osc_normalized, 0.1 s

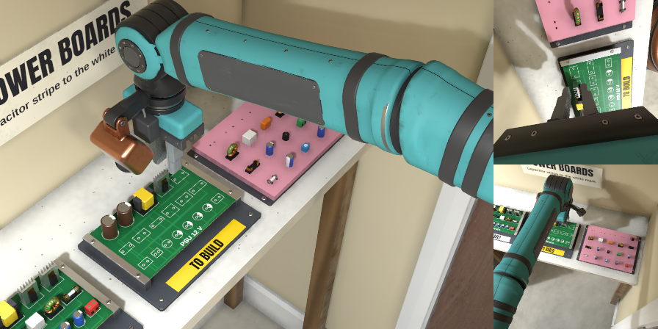R 793 86 65, 0 -1 -100, -99 -14 0, 20. Camera 173 539 873, 48 -48 -73, -68 -73 3

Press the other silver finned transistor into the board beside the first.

[0.027, -0.139, 0.011, -0.041, -0.003, 0.000, 0.63]
